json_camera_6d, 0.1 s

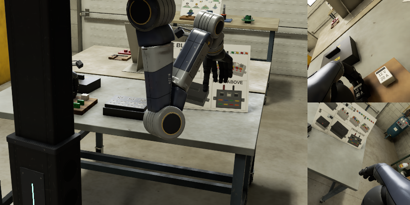R 185 -61 1415, -3 94 34, 44 -29 85, 96, tips 15 -12 123, 21 106 124, 4 106 125, -13 107 122, -28 104 102. L -365 -38 1964, -2 93 36, -28 34 -90, 26, tips 15 -27 124, 24 -67 125, 6 -68 125, -10 -40 66, -21 -39 59. Base. Camera 680, 3 -94 -34
{"right": {"position": [0.185, -0.061, 1.415], "rotation": [-0.897, -0.175, 0.407, 0.442, -0.290, 0.849], "gripper": 0.096, "thumb": [0.015, -0.012, 0.123], "index": [0.021, 0.106, 0.124], "middle": [0.004, 0.106, 0.125], "ring": [-0.013, 0.107, 0.122], "little": [-0.028, 0.104, 0.102]}, "left": {"position": [-0.365, -0.038, 1.964], "rotation": [0.961, 0.121, -0.250, -0.277, 0.340, -0.899], "gripper": 0.026, "thumb": [0.015, -0.027, 0.124], "index": [0.024, -0.067, 0.125], "middle": [0.006, -0.068, 0.125], "ring": [-0.010, -0.040, 0.066], "little": [-0.021, -0.039, 0.059]}, "base": [0.000, 0.000, 0.000]}

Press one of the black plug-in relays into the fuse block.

{"right": {"position": [0.185, -0.061, 1.415], "rotation": [-0.897, -0.175, 0.407, 0.442, -0.291, 0.849], "gripper": 0.096, "thumb": [0.015, -0.012, 0.123], "index": [0.021, 0.106, 0.124], "middle": [0.004, 0.106, 0.125], "ring": [-0.013, 0.107, 0.122], "little": [-0.028, 0.104, 0.102]}, "left": {"position": [-0.365, -0.037, 1.965], "rotation": [0.961, 0.122, -0.250, -0.277, 0.338, -0.899], "gripper": 0.008, "thumb": [0.017, -0.045, 0.119], "index": [0.023, -0.058, 0.123], "middle": [0.006, -0.060, 0.122], "ring": [-0.010, -0.040, 0.063], "little": [-0.020, -0.039, 0.056]}, "base": [0.000, 0.000, 0.000]}
